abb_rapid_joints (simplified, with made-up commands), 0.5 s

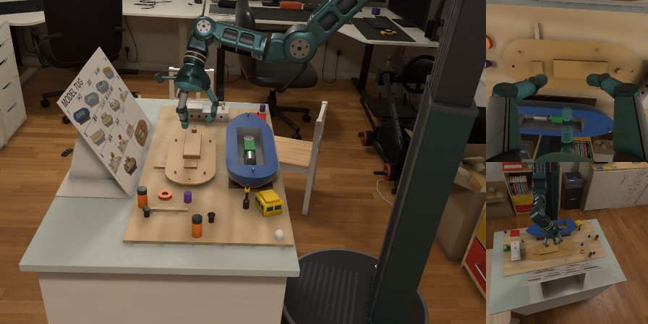R joints -8 33 67 39 -88 111, 554 145 132, -4 2 -100, -15 -99 -1, 72, tips 0 -44 153, 39 22 153, -38 22 153. Torso joints 768. Base. Camera 105 1292 716, 21 -84 -51, -96 -28 6
MoveAbsJ [-8.5,32.6,66.8,39.4,-87.8,110.5], v10, fine, tool0;
g_MoveTo 72.0;
Set_thumb [0.0,-44.2,152.8];
Set_index [38.7,22.3,152.9];
Set_middle [-38.2,22.0,152.8];
Set_torso [767.7];
Set_base [0.0,0.0,0.0];

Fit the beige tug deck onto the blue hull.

MoveAbsJ [-7.7,37.7,57.8,39.2,-83.8,109.0], v80, fine, tool0;
g_MoveTo 72.2;
Set_thumb [0.0,-44.4,152.8];
Set_index [38.8,22.4,152.9];
Set_middle [-38.4,22.1,152.8];
